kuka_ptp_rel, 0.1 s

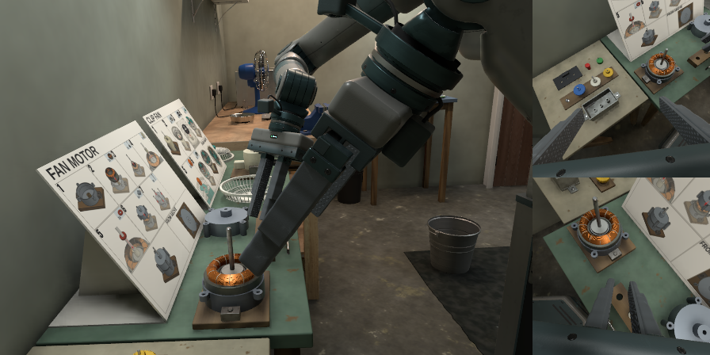R joints 49 48 -85 127 -148 66 49, 498 -145 102, 39 27 -88, 58 -81 1, 24. L joints 14 27 -6 135 -134 103 -2, 520 216 235, 45 -36 -82, -63 -78 0, 128. Torso joints 910. Base. Camera 603 570 403, -16 -94 -30, -98 18 -5

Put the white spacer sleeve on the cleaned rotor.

R: PTP_REL {A1 -0.15, A2 1.63, A3 -0.67, A4 -0.63, A5 1.06, A6 -2.83, A7 -3.35}
